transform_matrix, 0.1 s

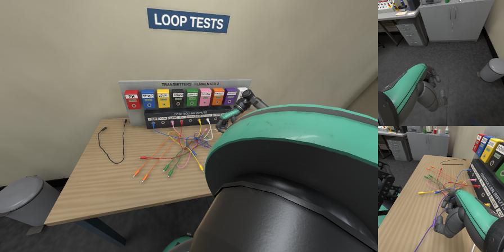R 217 -583 116, -32 40 -86, 82 57 -3, 12, tips 17 28 106, 18 66 107, 6 44 75, -10 40 66, -21 39 60. L 422 420 175, 37 -26 -89, -25 -95 18, 9, tips 17 -30 107, 18 -65 107, 7 -43 74, -10 -40 66, -21 -39 59. Base. Head -52 37. Camera 87 -68 558, 45 -63 -64, -78 -62 6
right matrix: -0.478 0.819 -0.317 0.217 0.715 0.572 0.401 -0.583 0.510 -0.035 -0.859 0.116; gripper: 0.012; thumb: 0.017 0.028 0.106; index: 0.018 0.066 0.107; middle: 0.006 0.044 0.075; ring: -0.010 0.040 0.066; little: -0.021 0.039 0.060
left matrix: 0.894 -0.252 0.371 0.422 -0.159 -0.951 -0.264 0.420 0.419 0.177 -0.891 0.175; gripper: 0.009; thumb: 0.017 -0.030 0.107; index: 0.018 -0.065 0.107; middle: 0.007 -0.043 0.074; ring: -0.010 -0.040 0.066; little: -0.021 -0.039 0.059
base: 0.000 0.000 0.000
head: -0.900 0.644

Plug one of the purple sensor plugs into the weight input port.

right matrix: -0.596 0.708 -0.379 0.204 0.617 0.706 0.348 -0.587 0.514 -0.026 -0.857 0.111; thumb: 0.017 0.027 0.106; middle: 0.006 0.043 0.074; little: -0.021 0.039 0.059
left matrix: 0.894 -0.252 0.370 0.422 -0.159 -0.951 -0.264 0.420 0.419 0.177 -0.891 0.175; gripper: 0.010; index: 0.018 -0.065 0.108; middle: 0.007 -0.044 0.073; ring: -0.010 -0.041 0.066
head: -0.899 0.644
